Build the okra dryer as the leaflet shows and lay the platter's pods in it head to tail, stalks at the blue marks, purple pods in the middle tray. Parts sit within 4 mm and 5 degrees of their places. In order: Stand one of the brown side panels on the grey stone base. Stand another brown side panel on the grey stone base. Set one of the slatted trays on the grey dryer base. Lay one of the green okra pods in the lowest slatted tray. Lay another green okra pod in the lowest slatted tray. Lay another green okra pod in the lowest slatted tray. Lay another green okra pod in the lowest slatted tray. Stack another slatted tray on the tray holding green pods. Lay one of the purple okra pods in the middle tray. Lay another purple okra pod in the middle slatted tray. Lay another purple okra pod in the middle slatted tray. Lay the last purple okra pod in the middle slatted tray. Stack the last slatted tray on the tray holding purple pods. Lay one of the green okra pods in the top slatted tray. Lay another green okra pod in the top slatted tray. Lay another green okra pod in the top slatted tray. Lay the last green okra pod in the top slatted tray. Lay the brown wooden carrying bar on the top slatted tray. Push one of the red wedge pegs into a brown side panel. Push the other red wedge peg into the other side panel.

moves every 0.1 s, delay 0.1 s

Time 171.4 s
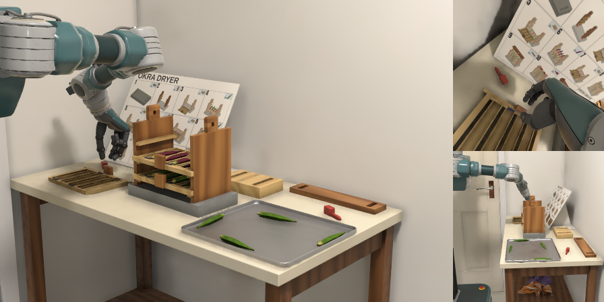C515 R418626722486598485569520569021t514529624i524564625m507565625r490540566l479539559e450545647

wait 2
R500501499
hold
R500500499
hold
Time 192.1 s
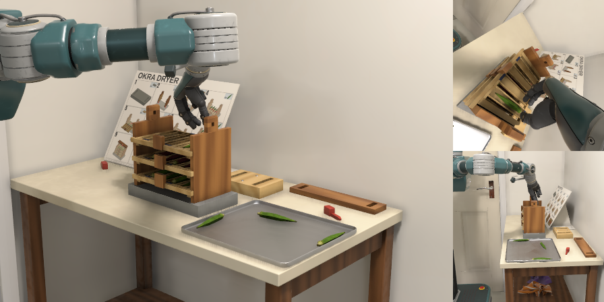C515 R484589668537593507434521572021t515529625i524565626m506565626r490540564l479540558e491530569

R537480500500529510500
R548491482502532510500
R550504469503533510500
R546518461504532509500
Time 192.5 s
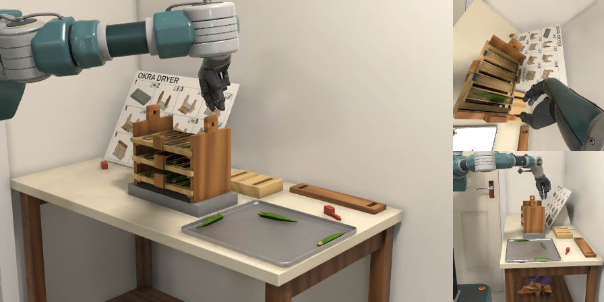C515 R500581666521597494472512595021t515529625i524565626m506565626r490540566l478539559e491528564

R539528459504530508500e495513463
R533538460504528506500e493511464
R528545462504526505500
R523551466504525504500
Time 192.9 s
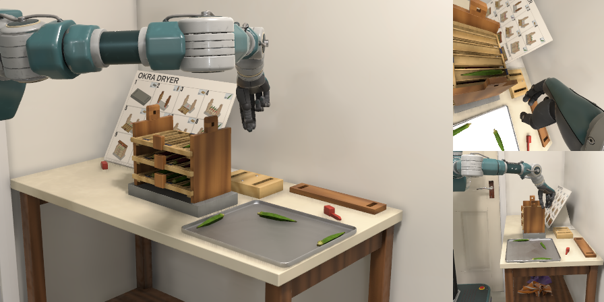C515 R516594649507600493514506599021t515529625i524565626m506565626r490540566l478539559e488533550

R521553469504524503500
R518554472504522502500
R515552475504519501500
R509543483503513501500
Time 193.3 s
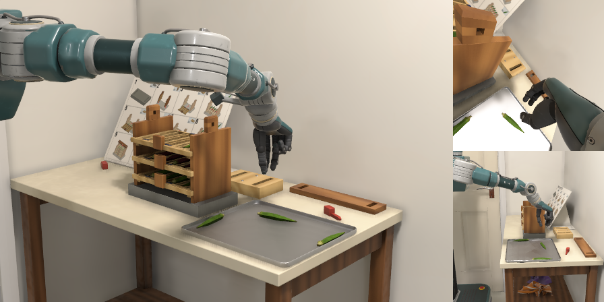C515 R524614638501600497542502591021t515529625i524565626m506565626r490540566l478539559e487538545

R504531491502507500500
R500515497501503500500
R499504499
hold
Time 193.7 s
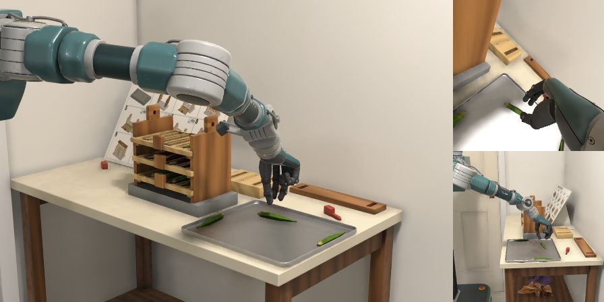C515 R527628633499600500554500584021t515529625i524565626m506565626r490540566l478539559e486542544

hold
R498499500
hold
R498506501
R498519502500499499500e504503512
R497526502e504506513
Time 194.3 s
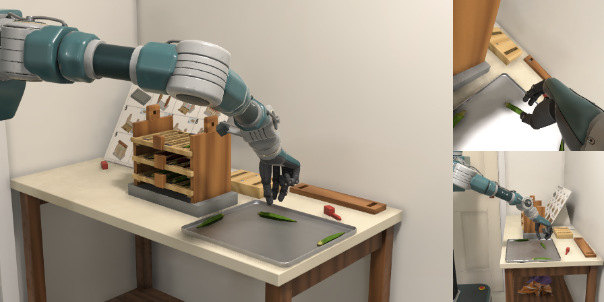C515 R527630633500600500554500584021t515529625i524565626m506565626r490540566l478539559e487543546

R498523501
R498515500500499500500
R498506500
hold
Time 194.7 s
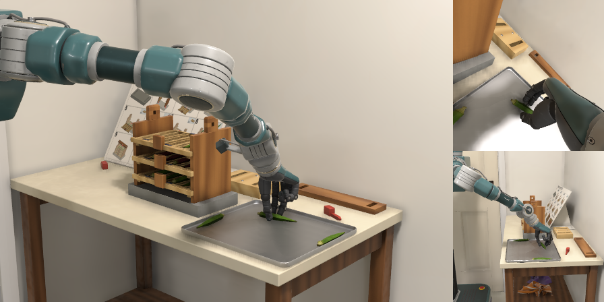C515 R527638634500600500553500585021t515528625i524565626m506565626r490540566l478539559e488545549

hold
Rt501504500i500496500m500496500
Rt501506500i500494500m500494500
Rt501507500i500494500m500494500
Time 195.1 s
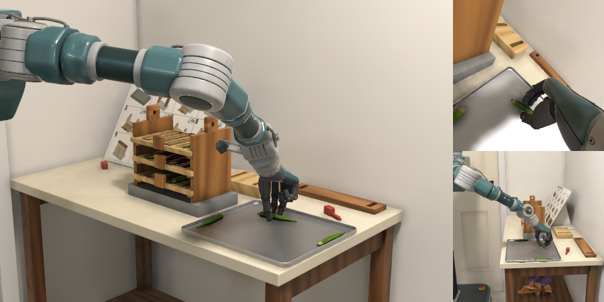C515 R527638633500600500553500585017t514529625i524561626m506561626r490540566l478539559e488545549

Rt501508499i500493499m500494499
Rt501508499i500493499m500494499
Rt501506498i500498499m500498499
Rt501511497i499498499m500498498r500500498l501500499
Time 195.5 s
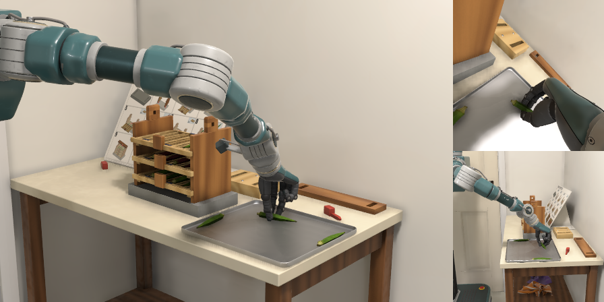C515 R527638634500600500552500585011t514531625i524557626m506557626r490540566l478539559e488545549

Rt502512497i499498499m500497498r500500497l501500497
Ri499496499r500500497
Rr500500497l501500497
Rr500500497
Rr500500497l500500498
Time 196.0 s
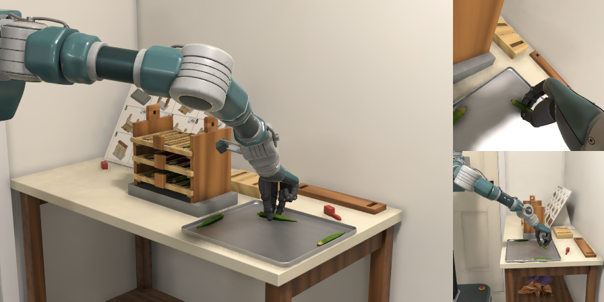C515 R527638634500600500552500585010t514532625i524558626m506558625r490540562l479539556e488545549

hold
R498499500r500501498l500501498
R497484500500499500500
R495465502500497500500
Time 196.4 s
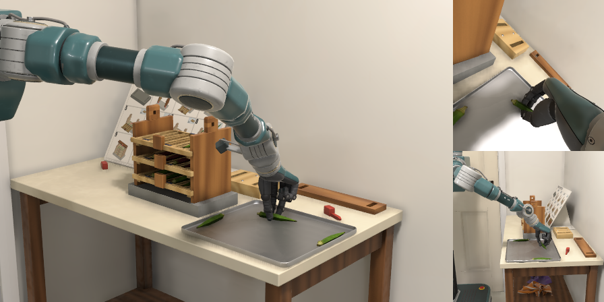C515 R526636634500600500552500585010t515533625i524558626m506558626r490541559l479540553e488544548

R488446507501491502500r500501498l500501499
R481438511502485504500
R476435516502480506500
R472436518502476507500
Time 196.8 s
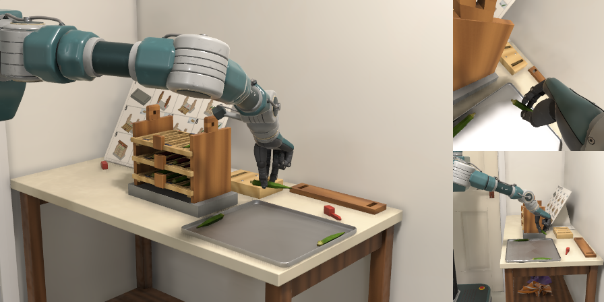C515 R520612638495600502535500594010t515533625i524558626m506558626r490541557l478541552e486538543

R470437521502474508500
R469438522501473509500e506487518
R467439524500471510500e509485529
R465443526499469510500
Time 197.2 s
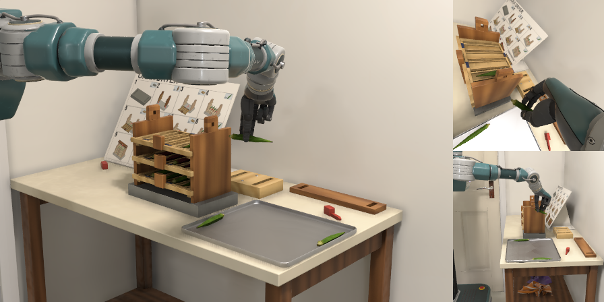C515 R508587647483599499498500600010t515533625i524558626m506558626r490541557l478541552e488533549

R458458530498468509500
R452474534497467508500
R446499536497468506500e506499558
R446519535498469504500e502505556
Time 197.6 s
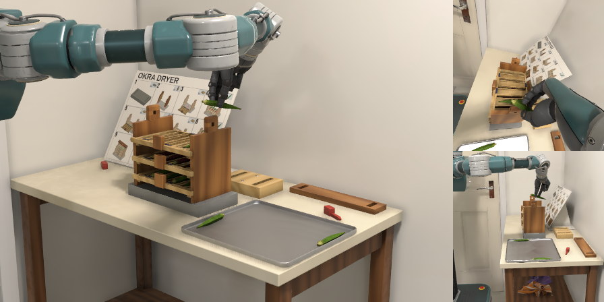C515 R489576660476596486453501588010t515533625i524558626m506558626r490541557l478541552e492531570

R453538527499474502500
R464547519500479501500
R478544510500488500500
R489532504500495500500
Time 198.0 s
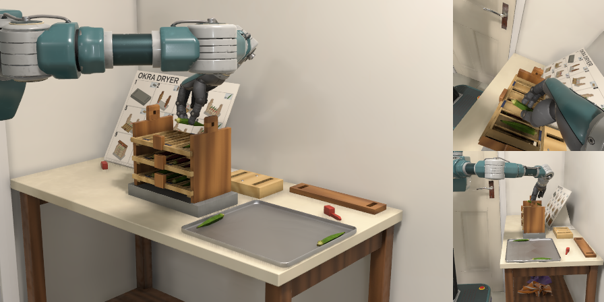C515 R475593669479595478429501570010t515533625i524558626m506558626r490541557l478541552e491538586

R496517501
hold
hold
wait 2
R499501500500498500500
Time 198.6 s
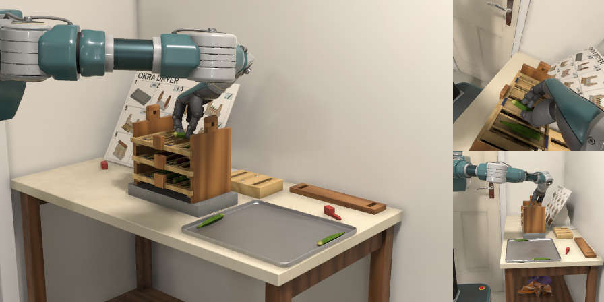C515 R474598669479595478428501569010t515533625i524558626m506558626r490541557l478541552e491541587

R498502500
R498503500500498501500
R498503499
R498502499500500500500e500498501
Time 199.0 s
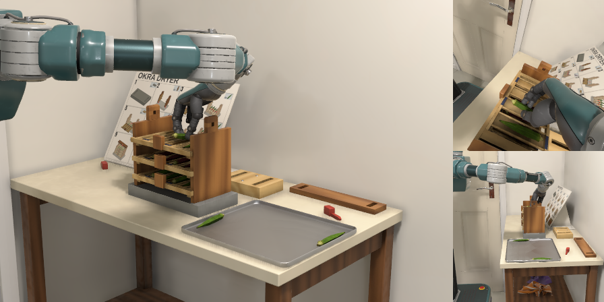C515 R474599669479595477426500567010t515533625i524558626m506558625r490541557l478541552e491542588

hold
R499499500
hold
Rt501507498m500497499r500501500
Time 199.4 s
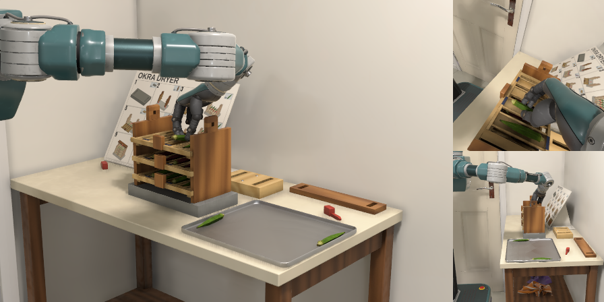C515 R474599669479595477426500568010t515533625i524558626m506558625r490541557l478541552e491541588

R498499500t500502500i500499500m500499500
R498498500t500499500i500501500m500501500r500499500
Rt500499500i500501500m500501500r500499500
Rt500499500i500502500m500502500
Rt500498500i500503500m500503500
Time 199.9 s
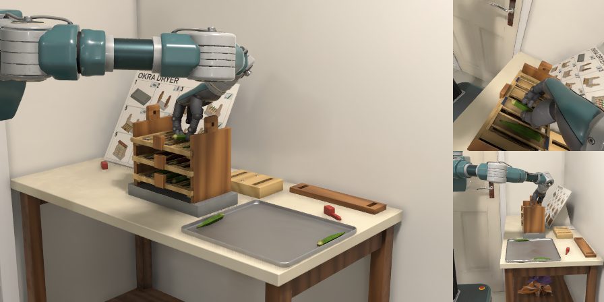C515 R474599669479595477426500568014t514531625i524560626m507560626r490541558l478541552e491540588

Rt500495500i500507500m500506500r500500501l500500501
Rt500497499i500505499m500504499r500498503
Rt501499499r500499506l501497503
R499497499t501501500i499500500l501497504
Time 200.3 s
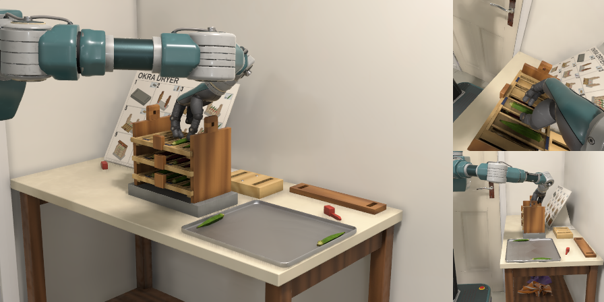C515 R474599669479595477426500568022t515528625i524565625m507565625r491540561l479540554e491540588

R499484497t500501500
R499470492501500499500t500501500r500500502
R500463476503500497500r500500502l500500502
R504464459504501496500
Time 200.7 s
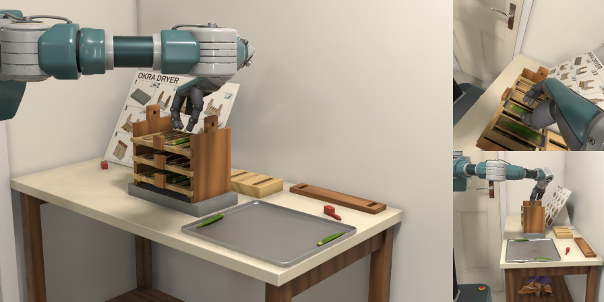C515 R474589665481596479426500567021t515528625i523565626m507565625r491540565l479538557e492537581

R514471448505501495500e500487442
R523483444506499494500l500501501e496492442
R530501447506497494500e493500448
R533518452506497494500l500501501
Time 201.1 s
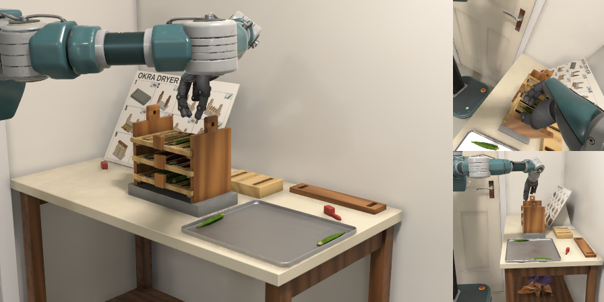C515 R483582643489599488426500567021t515528625i523565626m507565625r491540566l479539559e490533557

R530535460506496495500
R523547467506495495500
R512557478505495495500
R502562487505495496500
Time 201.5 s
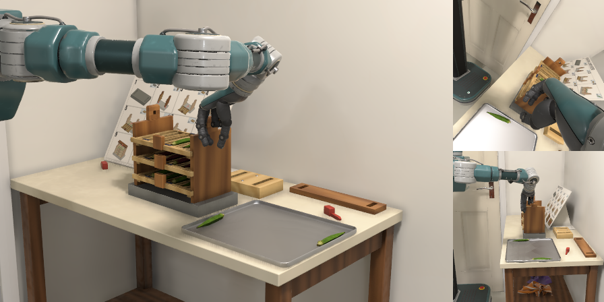C515 R494600629496600496422500562021t515528625i523565626m507565625r491540566l479539560e487539545

R496563494504495497500e500514502
R495558498502497498500e502514509
R496544500501498498500e502511509
R497530500
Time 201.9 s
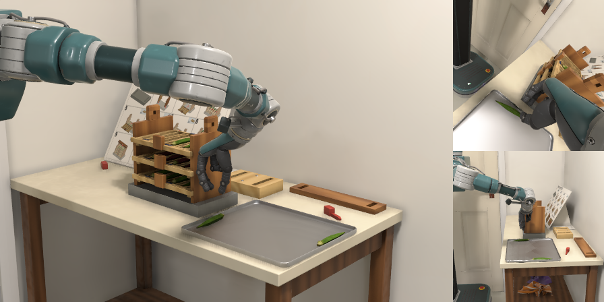C515 R493622628499600499419500558021t515528625i523565626m507565625r491540566l479539560e487544547

R498514499
hold
R499499500
hold
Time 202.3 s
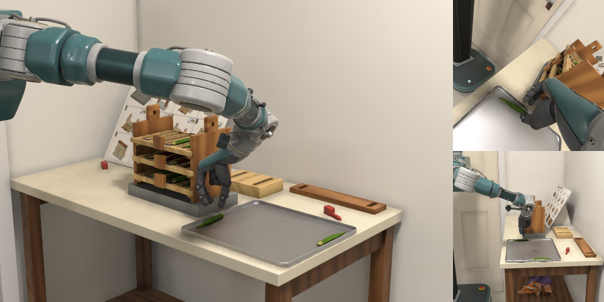C515 R493628627500600500418500558021t515528625i523565626m507565625r491540566l479539560e487546548

R499501500
R498509500
R497517501
R497519501
R499515500
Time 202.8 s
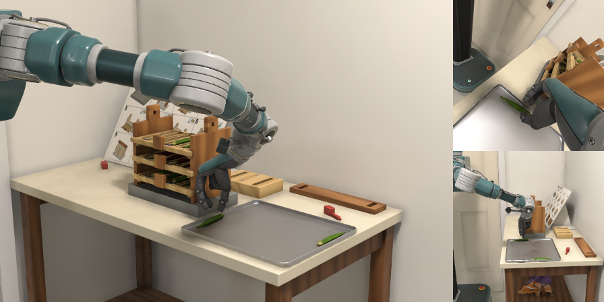C515 R492633627500600500418500558021t515529625i523565626m507565625r491540566l479539560e488549550

R500508499
R501502498
R502500497
R502500497
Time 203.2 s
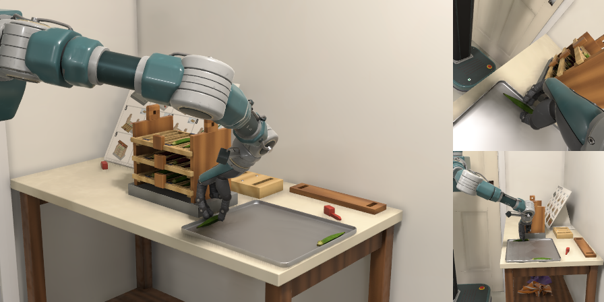C515 R493636627500600500418500558021t515528625i523565626m507565625r491540566l479539560e488550550

R502503498
R502505498
R502506498
R501503498
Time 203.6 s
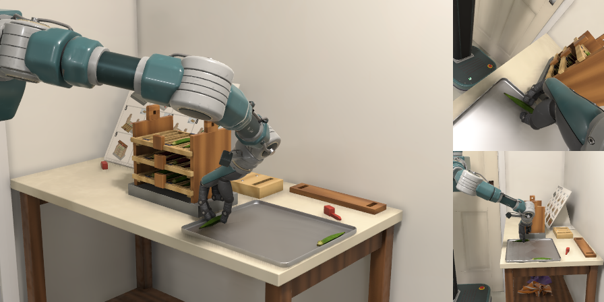C515 R494637626500600500418500558021t515528625i523565626m507565625r491540566l479539560e488550551

R500502498
R500502498500500500500
hold
Ri500499499
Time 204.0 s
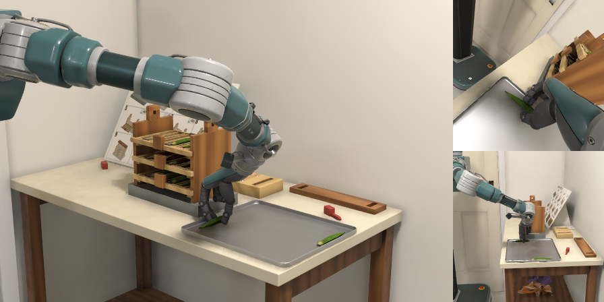C515 R495638626500600500418500558021t515529624i523566626m507565625r491540566l479539560e488551551

Ri501498499
R499502499
Rt500501500i500499500m500499500
Rt500504500i499496500m500496500
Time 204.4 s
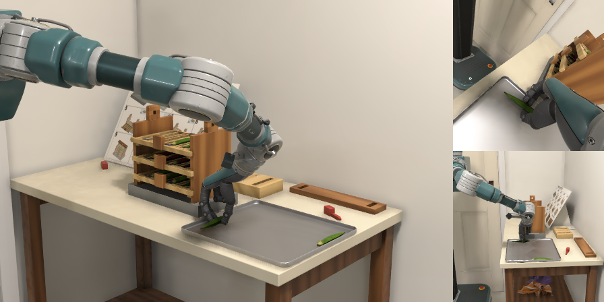C515 R495638626500600500418500558019t515530624i524564625m507565625r491540566l479539560e488551551

hold
Rt500504500i500496500m500496500
Rt500505500i500496500m500496500
Rt500501499i500496500m500496500
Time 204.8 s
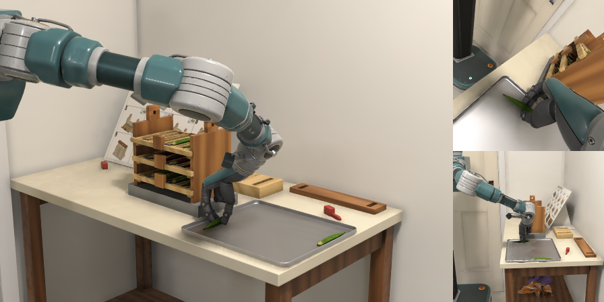C515 R495638626500600500418500558013t515532625i524560625m507560625r491540566l479539560e488550551

Rt500503499i500500499m499500500
Rt500508498i500499499m500499499r499501499l500500498
Rt500509498r500500497l501500497
Ri499498500m500498499r500500497
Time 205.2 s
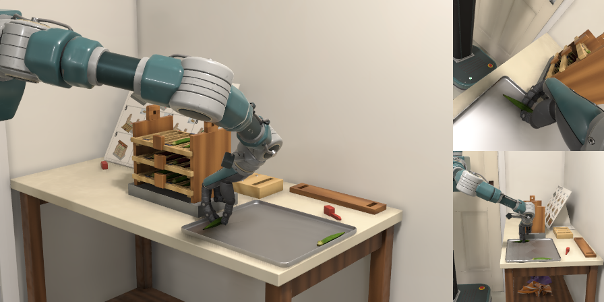C515 R495638626500600500418500558012t515533624i524559625m506560625r490540565l479539558e488551551

Ri499497499m500497499r500500497l501501497
Rr500500497
Rr500500497l500500498
R498500500r500500497l500500498
